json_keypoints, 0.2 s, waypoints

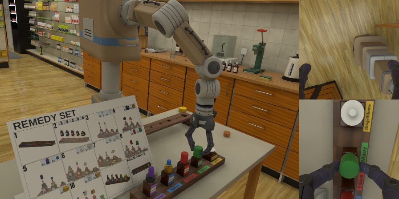R 97 -675 91, 0 0 -100, 27 -96 0, 25, tips 0 -21 146, 0 21 146. L 344 322 418, 0 0 -100, 0 -100 0, 126, tips 0 75 146, 0 -74 147. Base. Camera -454 -1267 547, 46 82 -33, 88 -47 6
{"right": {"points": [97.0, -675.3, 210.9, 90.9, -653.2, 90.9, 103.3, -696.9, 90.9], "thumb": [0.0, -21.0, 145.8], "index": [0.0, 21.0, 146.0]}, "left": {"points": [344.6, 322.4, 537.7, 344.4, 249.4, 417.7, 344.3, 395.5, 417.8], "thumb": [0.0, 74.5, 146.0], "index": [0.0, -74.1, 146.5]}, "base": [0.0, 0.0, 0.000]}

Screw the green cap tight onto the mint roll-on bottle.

{"right": {"points": [97.5, -675.4, 210.3, 92.8, -660.1, 90.4, 102.1, -690.0, 90.3], "thumb": [0.0, -19.5, 145.3], "index": [0.0, 18.5, 145.5]}, "left": {"points": [345.0, 322.0, 537.7, 345.0, 248.9, 417.7, 344.8, 395.0, 417.6]}}
